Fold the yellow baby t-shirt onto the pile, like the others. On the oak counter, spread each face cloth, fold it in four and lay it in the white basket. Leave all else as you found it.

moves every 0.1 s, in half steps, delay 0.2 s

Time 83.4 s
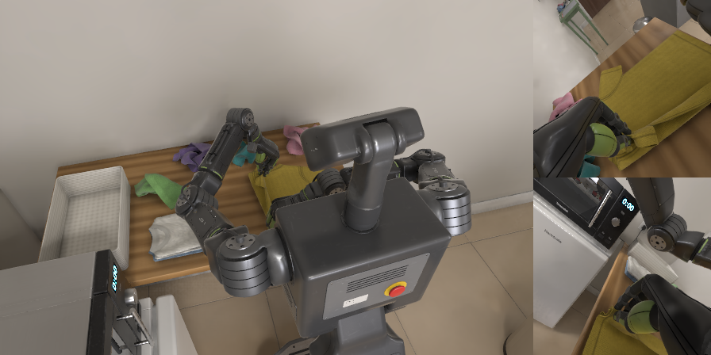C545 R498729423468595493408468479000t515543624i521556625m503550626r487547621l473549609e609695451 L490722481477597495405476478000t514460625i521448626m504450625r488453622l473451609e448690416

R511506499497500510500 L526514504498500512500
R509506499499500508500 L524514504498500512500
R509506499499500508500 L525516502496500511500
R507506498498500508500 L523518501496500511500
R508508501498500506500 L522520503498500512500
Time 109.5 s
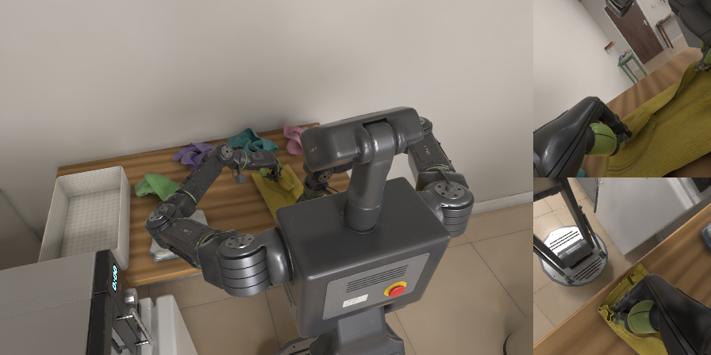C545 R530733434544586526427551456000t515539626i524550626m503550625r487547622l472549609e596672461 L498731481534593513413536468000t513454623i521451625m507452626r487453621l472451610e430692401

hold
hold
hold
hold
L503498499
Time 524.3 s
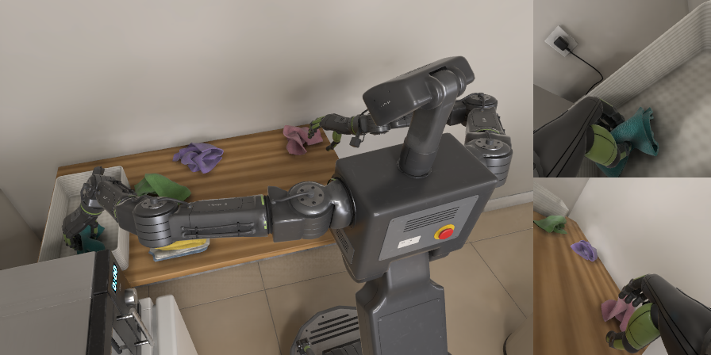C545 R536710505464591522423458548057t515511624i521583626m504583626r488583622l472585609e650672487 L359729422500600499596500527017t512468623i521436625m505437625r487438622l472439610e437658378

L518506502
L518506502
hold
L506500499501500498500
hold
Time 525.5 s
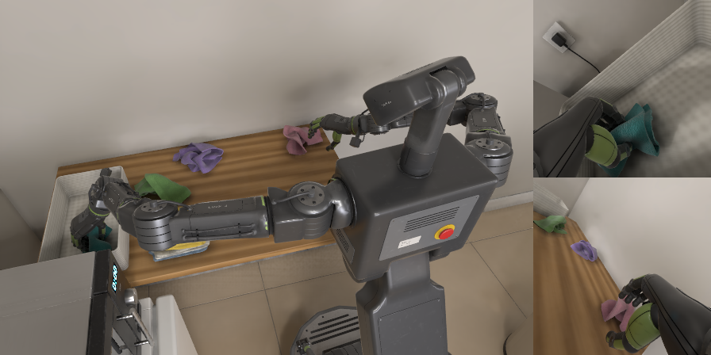C545 R536710505464591522423458548057t515511624i521583626m504583626r488583622l472585609e650672488 L363731423500600500596500527025t514472624i521432626m504431625r487431623l471430611e437658376

Lt500507499i500488498m500487498r500486497l503497499
Lt500501500l502498499
Li500501500m500496500
Li500505501m500499500r500504501
Li500506501m500501501r500506502
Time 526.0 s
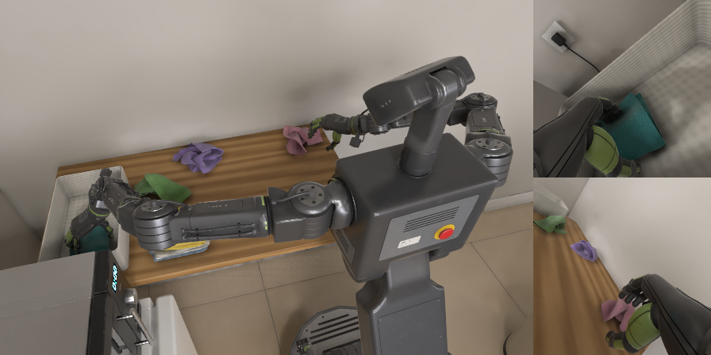C545 R536710505464591522423458548057t515511624i521583626m504583626r488583622l472585609e650672488 L363731423500600500596500527081t515499624i521402624m504403624r488402620l473409608e437658376

Li500505501m500503501l500501500
Li500504501m500503501r500503501
Lm500504501l500501501
L503498499m500504501
hold
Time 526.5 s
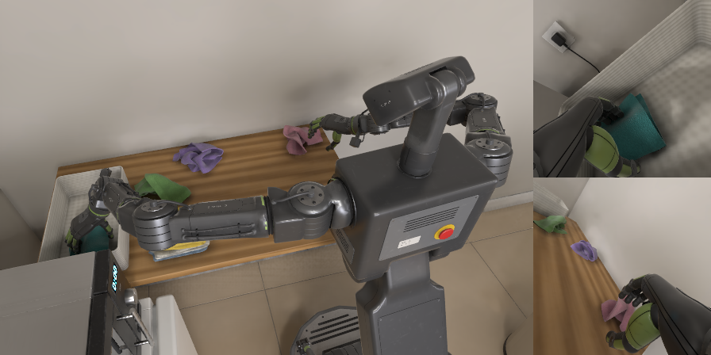C545 R536710505464591522423458548057t515511624i521583626m504583626r488583622l472585609e650672488 L363731423500600500596500527077t515498624i521408625m504404625r488407622l473408608e437658376

L503500499m500503500l500499500
Lm500503500
hold
Lm500503500
Li500500499
L501500498i500499499
Lm500503500
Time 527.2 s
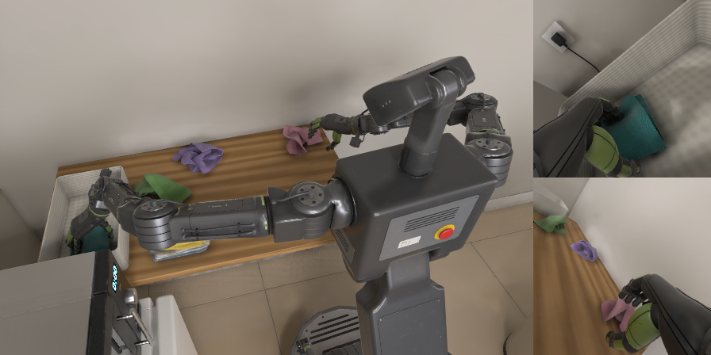C545 R536710505464591522423458548057t515511624i521583626m504583626r488583622l472585609e650672488 L362732423500600500596500527075t515498624i521410626m504408625r488408622l473408608e437658376

hold
hold
Li501499500r499499499
hold
Li501498500
Lr500499500
Li500499501m500502501
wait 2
L502500497i499499500
L502498497t500495500i499502500m500506500r500506501l500504501
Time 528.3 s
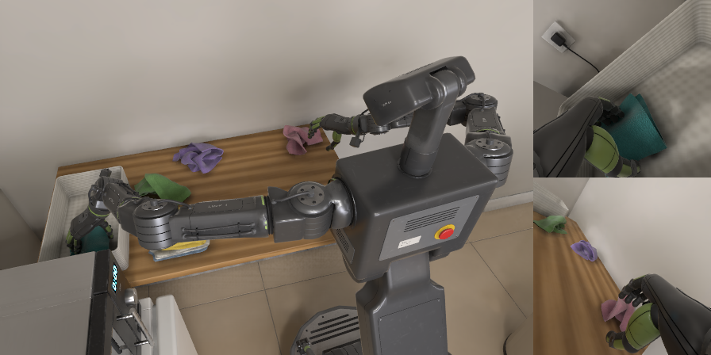C545 R536710505464591522423458548057t515511624i521583626m504583626r488583622l472585609e650672488 L362732423500600500596500527075t515498624i522408626m504408626r487407621l473408608e437658377

L504482498m500505499
L503466499t500495500i500502499
L503458499t500497500i500502500m500503500r500502500
L504456500i500503500
L504456500t500496500i500502500r500504500l499500499
L503456502t501488500i500505500m500503500r500504500l499500499
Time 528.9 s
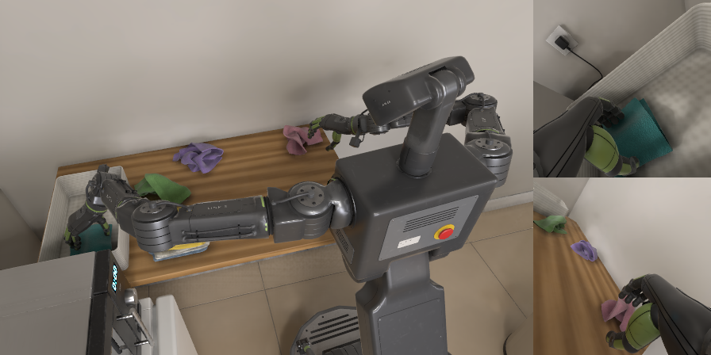C545 R536710505464591522423458548057t515511624i521583626m504583626r488583622l472585609e650672488 L362726424500600500596500527066t515493624i521411625m504414625r487413622l473415610e437657375

L503458502t500501500i500502500m501500500r500499500l499496499
L504460505500502500500t500504500m500499500l499494498
L506460506500504500500
L507458507502504501500
L510460506500504500500l500501500
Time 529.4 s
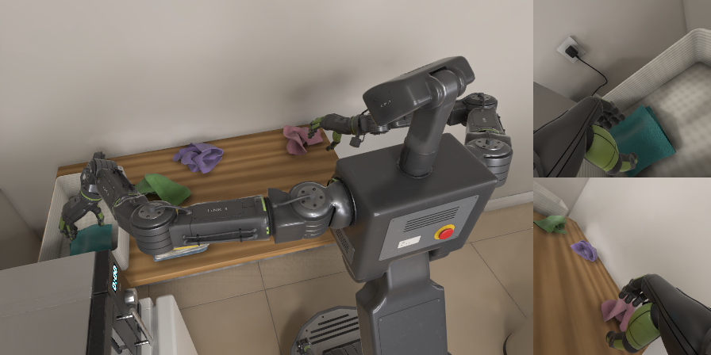C545 R536710505464591522423458548057t515511624i521583626m504583626r488583622l472585609e650672488 L363716424500600500596500527057t515488624i521415626m504415625r487415622l473416611e438656373

L511460509500504500500
L512460512500504500500l499495498
L512462512
L509476505500502500500
hold
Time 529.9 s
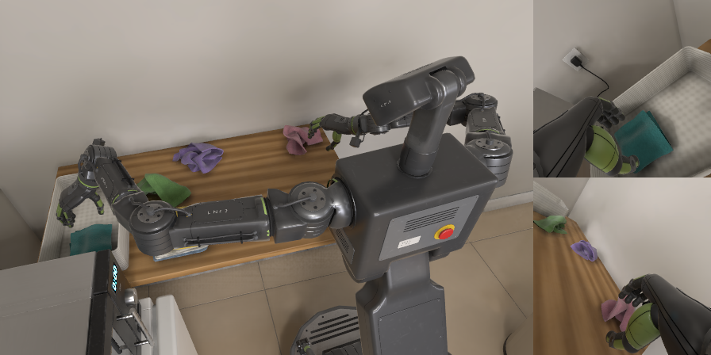C545 R536710505464591522423458548057t515511624i521583626m504583626r488583622l472585609e650672488 L364705427500600500597500523062t515492624i521415626m504414625r487414622l474419611e438655372

hold
hold
Ll500501500
R504496498 Lt500494500i500505500m500506500r500506500l499499499
L499504494t500488500i500511500m500512500r500512500l499504498
L494514491499498502500t500488500i500511500m500512500r500512500
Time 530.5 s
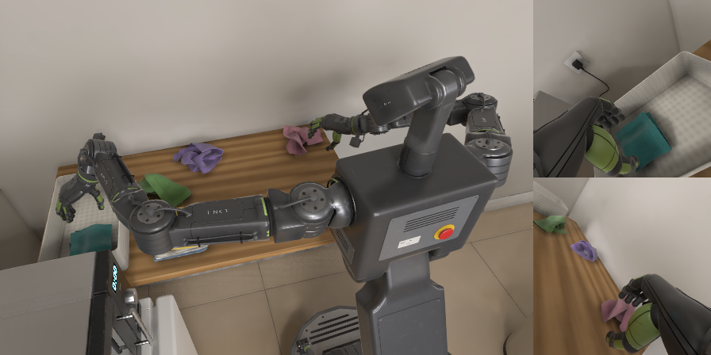C545 R536710505464591522423458548057t515511624i521583626m504583626r488583622l472585609e650672488 L365702428501600500598499522062t515492624i521415626m504414625r487414622l474417611e438654372

L493520489t500489500i500512500m500512500r500512500l499503498
L493520489500498500500t500490500i500513500m500512500r500513500l499509499
L493520489500496500500t500490500i500512500m500511500r500511500l500512500
L495520492t500491500m500506500l500512500
L497520493500498500500t500496500m500504500l500505500
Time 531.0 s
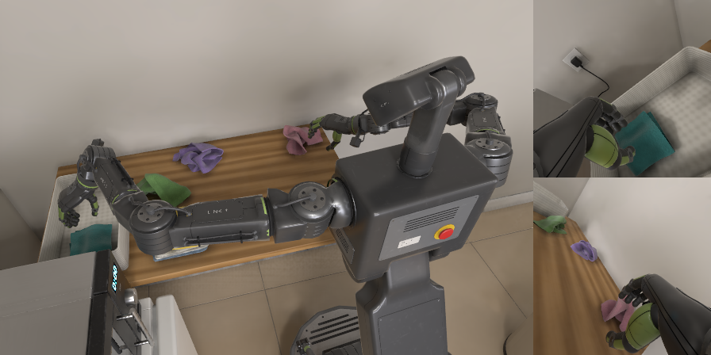C545 R536710504464591522423458548057t515511624i521583626m504583626r488583622l472585609e650672487 L363707426500600500597500523029t515476625i521432626m504432626r487432622l472424609e438655372

L497520493t500501500m500501500l500504500
L497520493502498501500t500496499i500503499m500502499
L499520494502498501500t500498500i500500499m500500499
L500522496500498500500i500499500
L501520498500498500500
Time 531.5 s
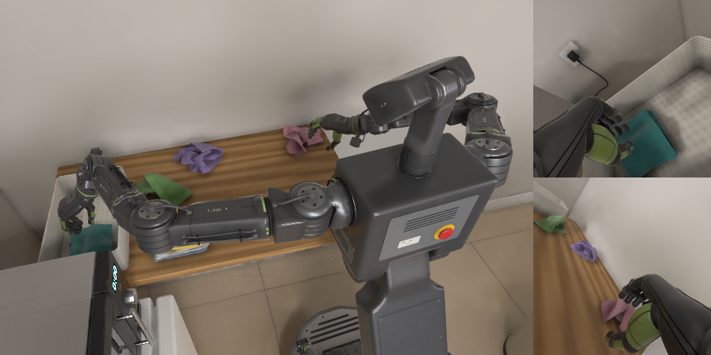C545 R536710504464591522423458548057t515511624i521583626m504583626r488583622l472585609e650672487 L361713424500600500597500526014t515469624i521440626m504439625r487438622l472436609e438656373

L501520498
L502522497
L502522497
R501498498 L503520499
L503522499
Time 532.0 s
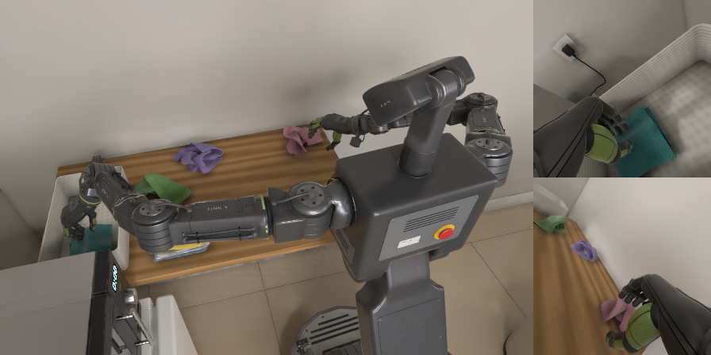C545 R536710504464591522423458548057t515511624i521583626m504583626r488583622l472585609e650672487 L360720424500600500596500527013t515467625i521439626m504439625r487438622l472437609e437657375

L503522499
L504522498
L504520498
L504522498
L503520499
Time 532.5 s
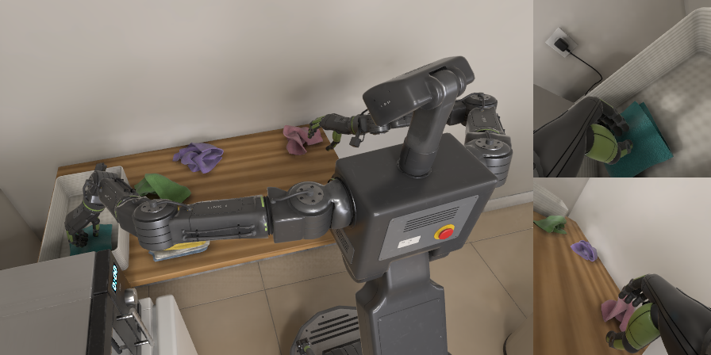C545 R536710505464591522423458548057t515511624i521583626m504583626r488583622l472585609e650672488 L360728424500600500596500527013t515467625i521439626m504439625r487438622l472437609e437658377

L501512498m500500501
hold
hold
hold
L503482499t500506500i501493500m500493500r500494500l500495500
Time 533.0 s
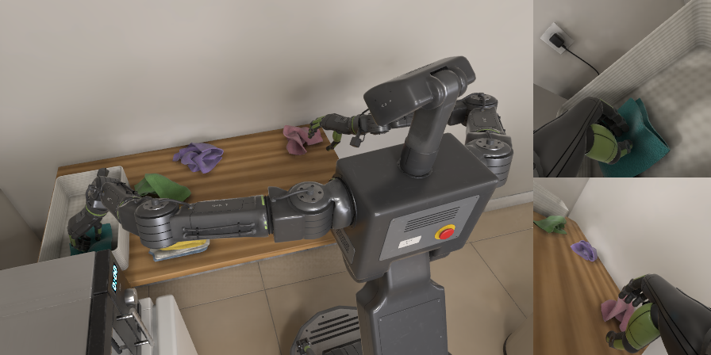C545 R536710504464591522423458548057t515511624i521583626m504583626r488583622l472585609e650672488 L360732424500600500596500527012t515467624i521440625m504440625r487439622l472437609e437659378

L503462499t500515499i501485500m500485500r501489499l500490500
L504452500t500516499i501484500m500485500r501489499l500490500
L506450499t500508500i500493500m500494500r500493500l500493500
L504452500t500501500i499500500r500498501
L505454503t500498501i499503500m500502500
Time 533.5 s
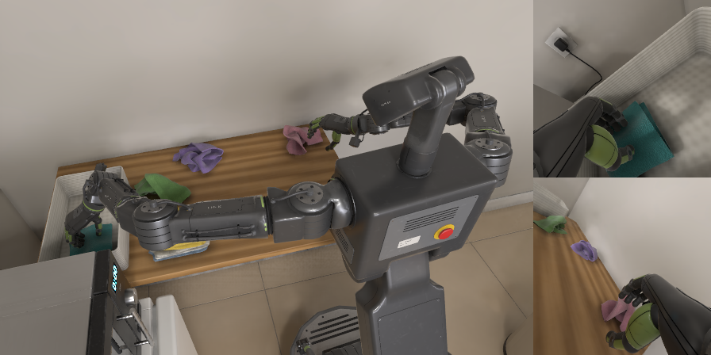C545 R536710504464591522423458548057t515511624i521583626m504583626r488583622l472585609e650672488 L360727424500600500596500527031t515476624i522430625m504430625r488431621l472429609e437658376

L507456504500502500500t500498500
L507456504500504500500i500501500
L509458508500506500500t500499500
L513458513500508500500
L517460518500508500500
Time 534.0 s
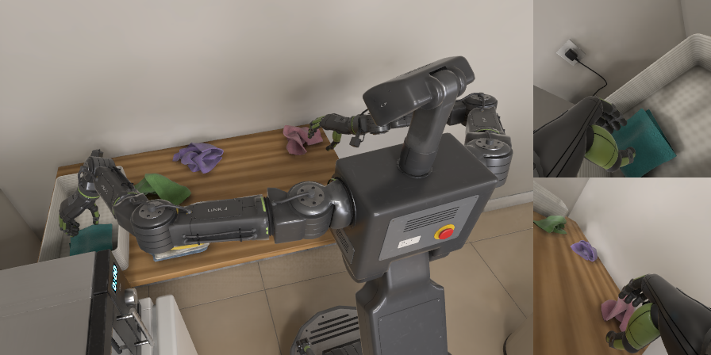C545 R536710505464591522423458548057t515511624i521583626m504583626r488583622l472585609e650672488 L361714425500600500597500525037t515479624i521427625m504427625r488427622l472425609e437656374

L518460520500506500500
L520460524500506500500
L520464524500508500500
L513478513
L506490501
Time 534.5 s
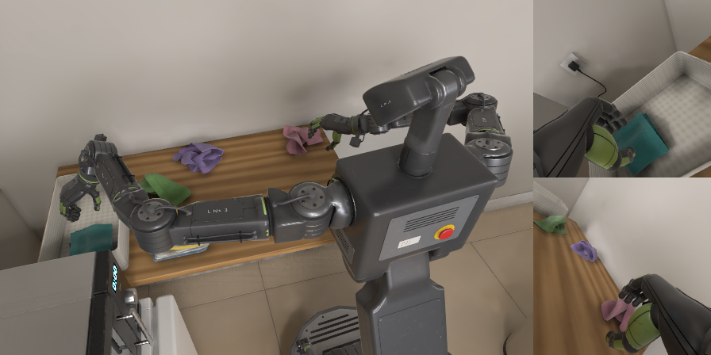C545 R536710504464591522423458548057t515511624i521583626m504583626r488583622l472585609e650672488 L365703431500600500598500519036t515479624i521427625m504427625r488427622l472425609e438655374

hold
hold
L503498499
hold
R506498501t500505500i500489500m500494500r500490500l500494500 L516494508501508503500
R510498506498502499500 L538486519501520503500
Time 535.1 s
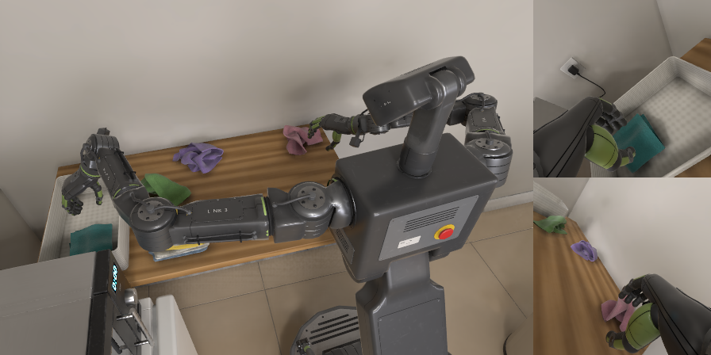C545 R536710504464591522423458548057t515511624i521583626m504583626r488583622l472585609e650672488 L366701433500600500599500517036t515479624i521427625m504427625r488427622l472425609e438655374

R512496507498504499500t500505500i500495500m500494500r500495500l500495500 L553480525501528503500
R514496508498504499500t500504500i500498500m500495500r500498500l500495500 L558482528501532503500
R513496510498504499500t500504500 L558484531502532504500
R512496512499504497500t500504500 L558484531502532504500
R511496509499504497500i500498499m500498499r500499500 L557486530501532503500
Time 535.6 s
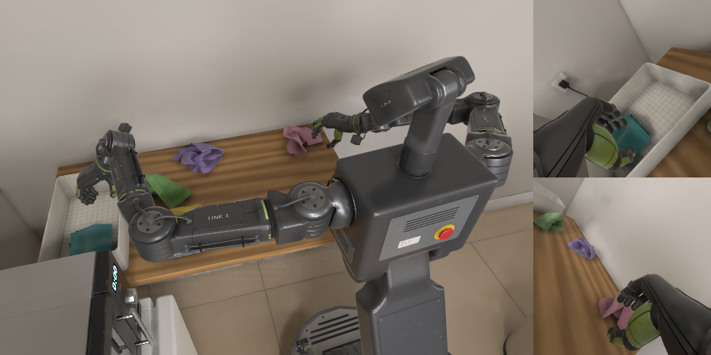C545 R538709506466591522424459550042t515517624i521574626m504574626r488574622l472577609e651671487 L378698439498600501600502494036t515479624i521427625m504427625r488427622l472425609e438656368

R511496509498504499500t500507499i500495499m500497499 L558488531501534503500
R513496510498504499500t500501500i499500500m500499500 L559490529501534503500
R513496510499504497500i500502500m500501500 L559490529502532504500
R512498507499504497500 L561492530502532504500
R512498507498504499500i500501500 L561494530501532503500
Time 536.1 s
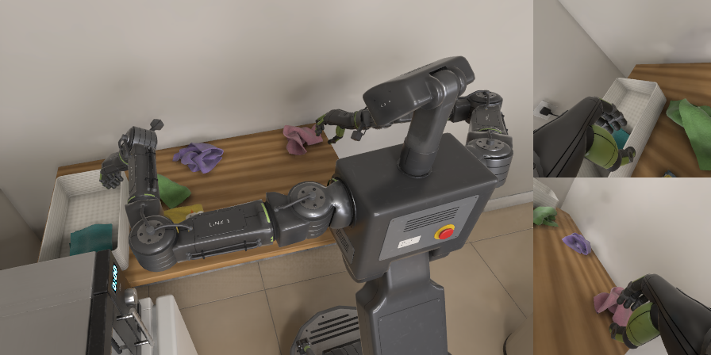C545 R541709510468592522425461554034t515522624i521571625m504571625r488573622l472576609e652670487 L393695448494600503593506464036t515479624i521427625m504427625r488427622l472425609e439656363

R513496510498504499500 L562496529501532503500
R513496510498504499500 L562498529503532502500
R511496509499504497500 L562500529503532502500
R511496509499504497500 L562500529503532502500
R511496509498504499500 L561500530504532500500
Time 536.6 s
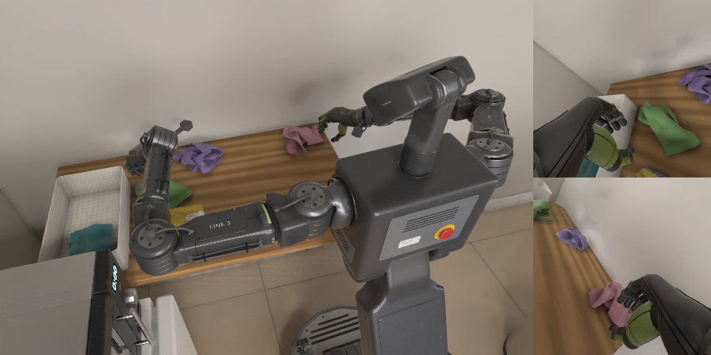C545 R544709512471593521426464557037t515521624i521573625m504573625r488573622l472576609e653669487 L409695457493600506577510437036t515479624i521427625m504427625r488427622l472425609e440657361

R514498508498504499500 L563502531504532500500
R514498508498504499500 L564504530505532503500
R511496509499504497500 L565504528505532503500
R511496509499504497500 L566506531504532500500
R511496509 L566506531504532500500
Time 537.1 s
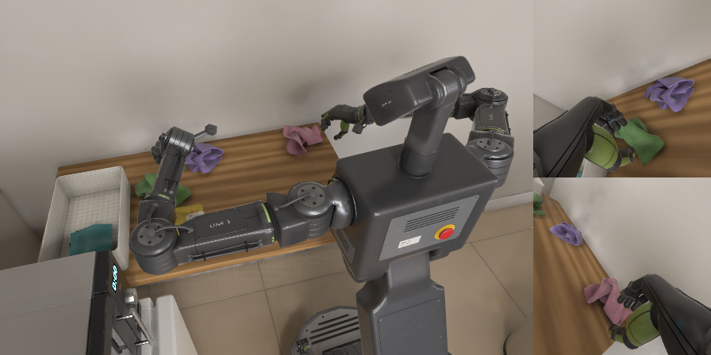C545 R546709515473594521428466560037t515521624i521573625m504573625r488573622l472576609e654667486 L424696465493599512557514419036t515479624i521427625m504427625r488427622l472425609e440657362

R513496510498504499500 L564506530503532502500
R514496508498504499500 L567506529503532502500
R512496507498504499500 L567508529503532502500
R511496509499504497500 L568508530503532502500e494490529
R511498509499504497500 L568508530504530500500e497486531
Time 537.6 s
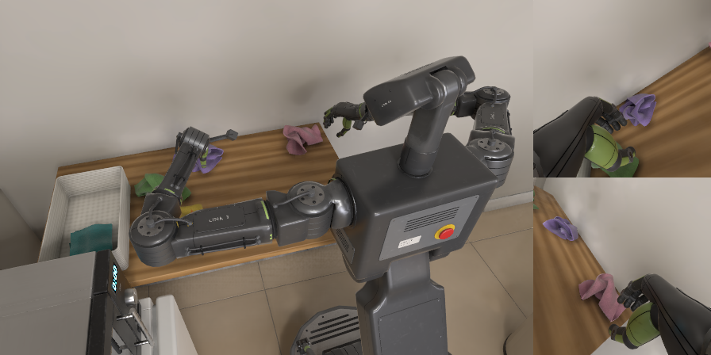C545 R549708518476595521429468563037t515521624i521573625m504573625r488573622l472576609e655666486 L442698473496599517529517406036t515479624i521427625m504427625r488427622l472425609e439656366

R511498509498504499500 L567506532506530501500
R513498510497504498500 L568510530506528501500
R513496510 L568510530508522498500
R512496507499504497500e502488501 L570512531508520498500
R512496507 L573514531510520499500
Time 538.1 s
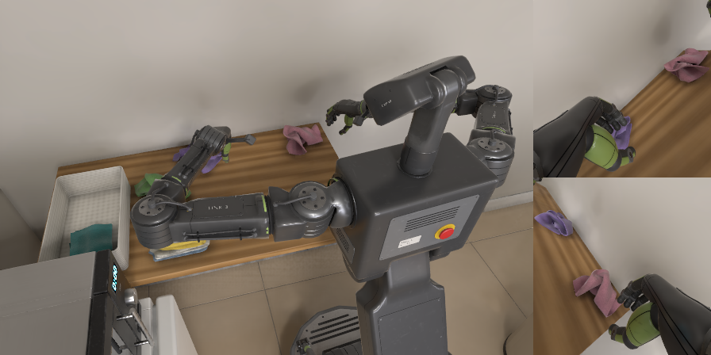C545 R551708521478596520431471566037t515521624i521573625m504573625r488573622l472576609e656665486 L461701483500598522501522402036t515479624i521427625m504427625r488427622l472425609e437654375

R511496509498504499500 L571516530510520499500
R513496510498504499500 L571516530508522498500e503496553
R511496509499504497500 L572518532508522498500
R511496509499504497500 L572518532510520499500
R509496505 L556516523507514500500
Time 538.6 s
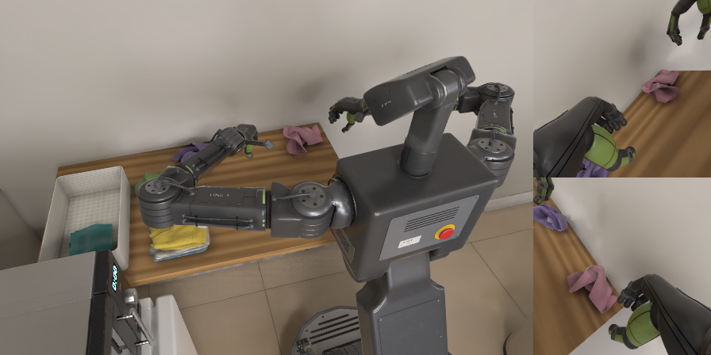C545 R555707524481596519433473569037t515521624i521573625m504573625r488573622l472576609e657663486 L482707493507595529480530407036t515479624i521427625m504427625r488427622l472425609e437654388

R506498501 L528506508
L507498500503502499500
hold
L499498497500500500500
hold
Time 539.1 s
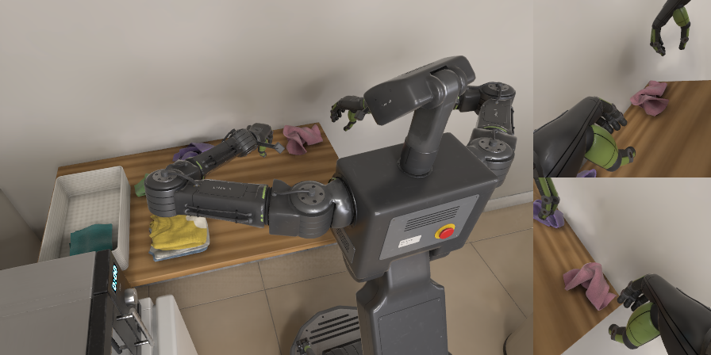C545 R556707525482596519434474570037t515521624i521573625m504573625r488573622l472576609e657662486 L492709497510594533472534410036t515479624i521427625m504427625r488427622l472425609e438656397

hold
R501498498
hold
R500498496 L499500497
hold
hold
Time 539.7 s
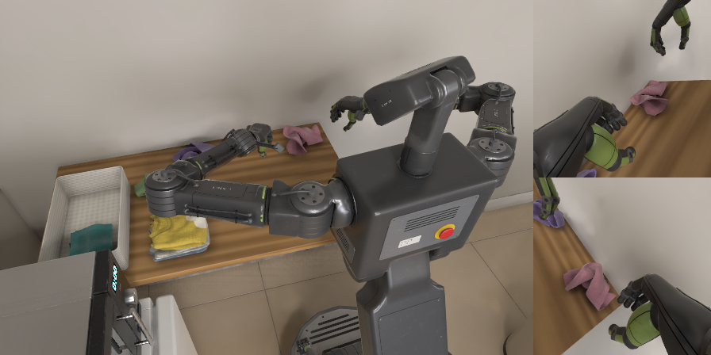C545 R556707525482596519434474570037t515521624i521573625m504573625r488573622l472576609e657662486 L492709497510594532472534410036t515479624i521427625m504427625r488427622l472425609e438656397

hold
R494498494495514504500t500503500i500499500r500497500l500497500 L494496494500498500500
R486498489493526507500t501509499i500496500m500498500 L486494489497496501500
R481498486495528509500t500504499i500499500m500499500r500498500 L482492487497496501500
R481500486495528509500t500510498i500495499m500496499 L484494488497496501500
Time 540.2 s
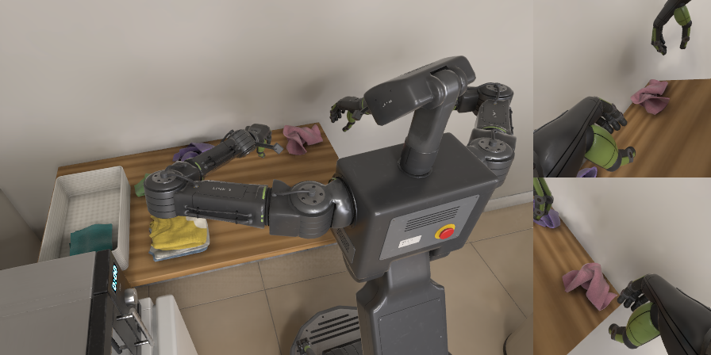C545 R555707525481597518440474575035t515523624i521572625m504573625r488571622l472574609e656663486 L490710496510594532473534410036t515479624i521427625m504427625r488427622l472425609e438656396

R482500487493530507500t499497500i500499500m500498500 L484494488497496501500
R481502488493530507500t500495501i500500501 L484492488497496501500
R483502490493528507500i500502501e459508513 L484492488497496501500
R483502490493528507500e458506512 L484494488497494501500
R483502490493528507500e459510510 L484494488497496501500
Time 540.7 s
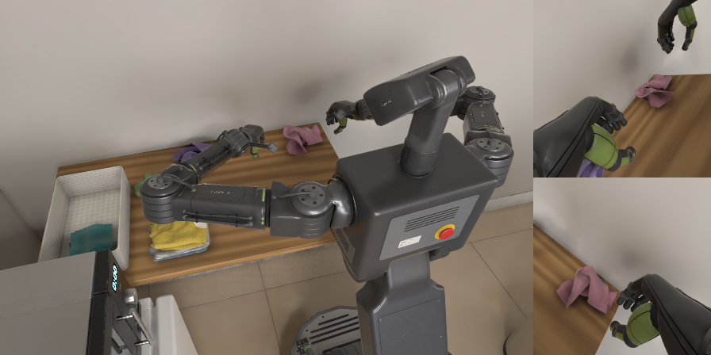C545 R549708522479596517462476589028t515526624i521569625m504570625r488570622l472573609e647668489 L485708494508595530476531408036t515479624i521427625m504427625r488427622l472425609e438655392

R485504491493528507500e460514508 L484492488497496501500
R485506491493528507500e458514507 L484492488496494500500
R485504491495530509500e456512506 L486494489
R485504491495530509500 L486492489496496502500
R486506492493528507500 L484492488496496502500
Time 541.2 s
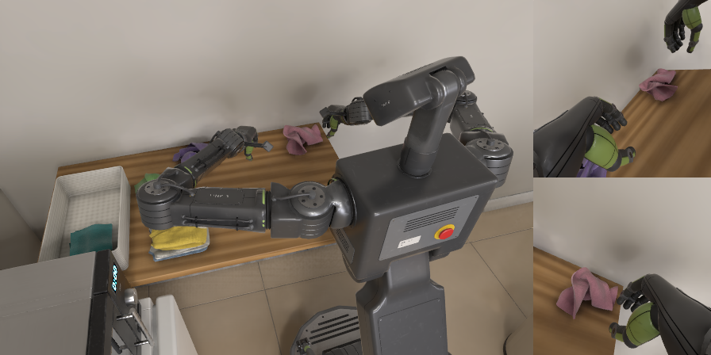C545 R544710519476596516492481598031t515524624i521570626m504570625r488570622l472573609e636671492 L480707490507596527481528406036t515479624i521427625m504427625r488427622l472425609e437654387

R486506492492528509500 L486492489497496501500
R485504493493528507500 L486494489497494501500
R485504493495528509500 L484494488
R486506492495528509500 L484492488497496501500
R486508492496528510500 L484492488497494501500
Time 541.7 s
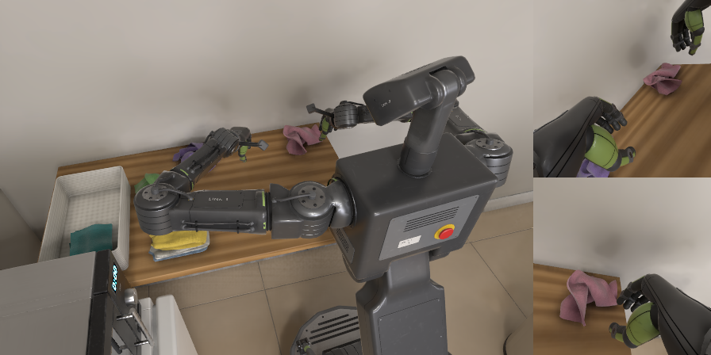C545 R539711517474595517518488598031t515524624i521570626m504570625r488570622l472573609e624675492 L475706488505597525484525405036t515479624i521427625m504427625r488427622l472425609e437654383

R485506493501528510500 L486492489497496501500
R485508493504530509500e458512493 L486494489497496501500
R485510493501530510500e456510492 L483494490497496501500
R484512495501528510500 L484492488496496502500
R486512496503528511500 L486492489496494502500
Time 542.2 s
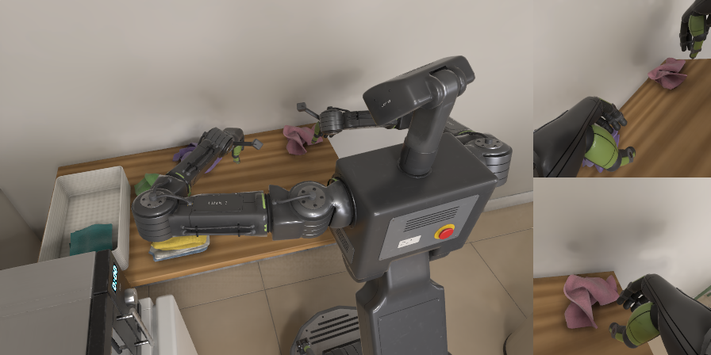C545 R534714516471593523548493588031t515524624i521570626m504570625r488570622l472573609e613679491 L469705484504597522489523403036t515479624i521427625m504427625r488427622l472425609e437654379

R486514496503530511500 L486492489497496501500
R488516497501530510500 L486492489497496501500
R488518497502528508500 L484492488497496501500
R487520502502526508500 L486494489497496501500
R489530507501516506500 L484494488497494501500
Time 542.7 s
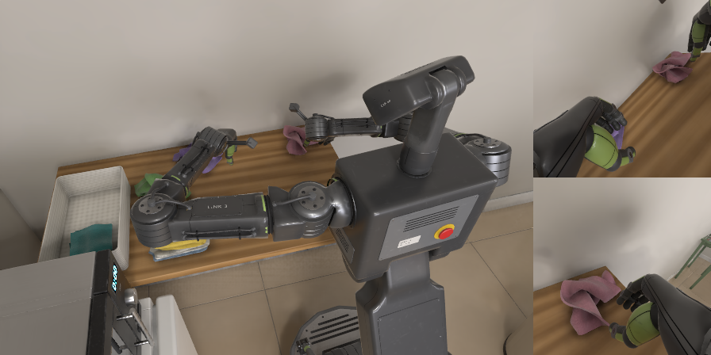C545 R529719515470590533571498571031t515524624i521570626m504570625r488570622l472573609e603685487 L464703482502598519493520402036t515479624i521427625m504427625r488427622l472425609e437654376

R491532511501506503500 L486494489497494501500
R496520507 L493494493
R501504503
R503498499
hold
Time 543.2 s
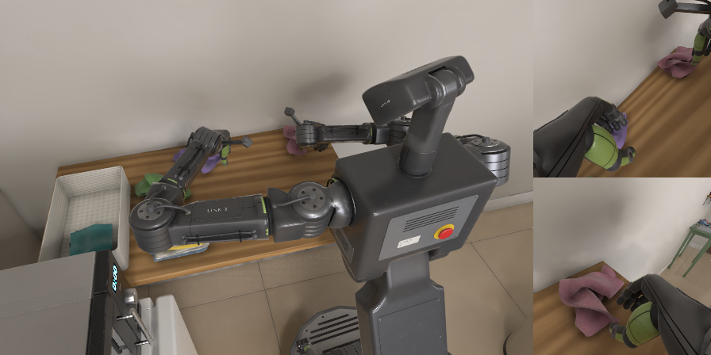C545 R526726518470588536578500563031t515524624i521570626m504570625r488570622l472573609e597689484 L460702479501598518496518402036t515479624i521427625m504427625r488427622l472425609e438655373

R501500498
R499508502e493496500
R496516507
R495518509
R493520507
R493520507
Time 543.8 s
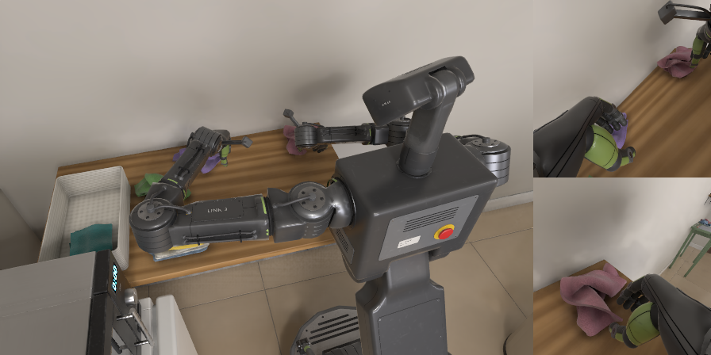C545 R526728519470588536578500563031t515524624i521570626m504570625r488570622l472573609e596689484 L460702479501598518496518402036t515479624i521427625m504427625r488427622l472425609e438655373

R494518506
R499510502
R503502499
hold
hold
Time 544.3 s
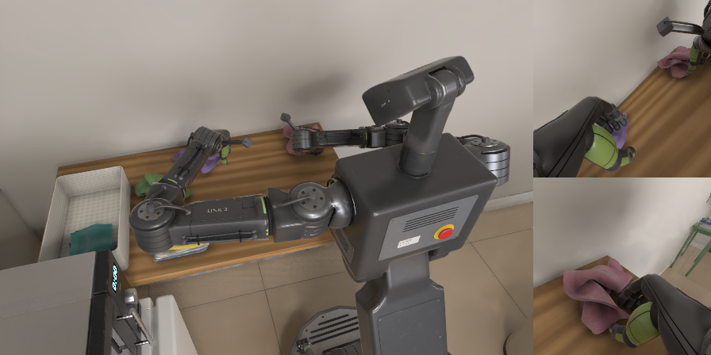C545 R523733521470588536578500563031t515524624i521570626m504570625r488570622l472573609e594690482 L460702479501598518496518402036t515479624i521427625m504427625r488427622l472425609e438655373

hold
hold
R503498499
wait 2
Rt500505500i500494500m500496500r500495500l501495500
hold
Rt500505500i500493499m500496500r500494500l500495500
Rt500504500i500493499m500496500r500494500l500495500
Rt500504500m500496500r500494500l500495500
Rt500504500i500496500m500495500r500494500l500495500
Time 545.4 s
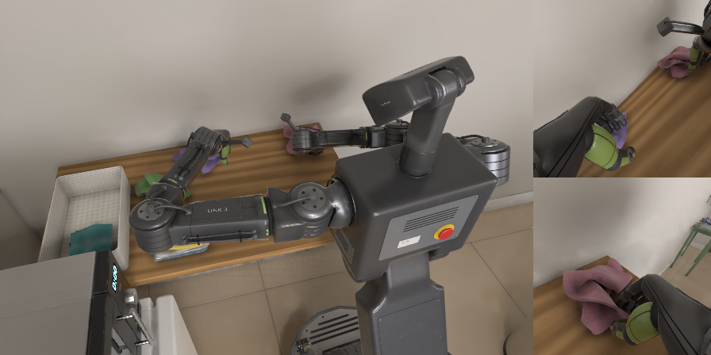C545 R524733521470588536578500563022t515528624i521564626m504566625r488565622l473568609e594690482 L460702479501598518496518402036t515479624i521427625m504427625r488427622l472425609e438655373

Rt499504500i500497500m500495500r500494500l500495500
Rt499504500i500496500m500495500r500494500l500495500
Rt500504500i500496500m500495500r500494500l500495500
Rt500504500i500496500m500495500r500494500l500495500
Rt500505500i500496500m500495500r500494500l500495500
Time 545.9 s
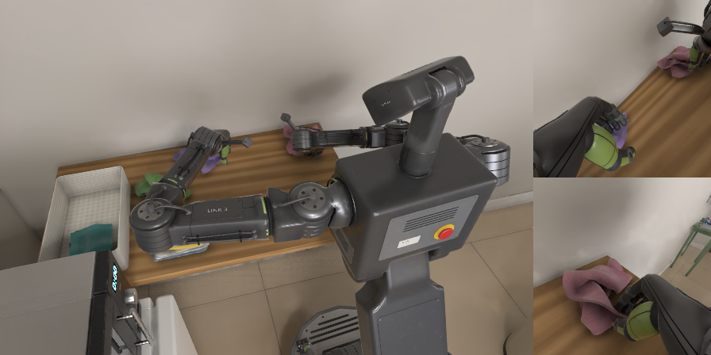C545 R524733521470588536578500563008t515534624i521557625m504558625r488556622l472560609e594690482 L460702479501598518496518402036t515479624i521427625m504427625r488427622l472425609e438655373

Rt500505500i500496500m500495500r500495499l500495500
Rt500506500i500495500m500495500l500495500
Rt500507500i500494499m500495500l501495500
Rt500507499i500495499m500499499
Rt501514496i499492497m500496498
